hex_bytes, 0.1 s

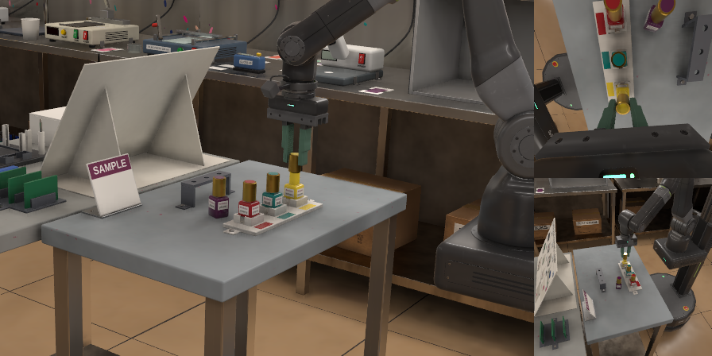R 72 428 1681, 0 100 0, -82 0 57, 24. Base. Camera 1330, 1 27 96, 100 -4 0

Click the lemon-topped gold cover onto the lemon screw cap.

801801854800800800FDF800800800
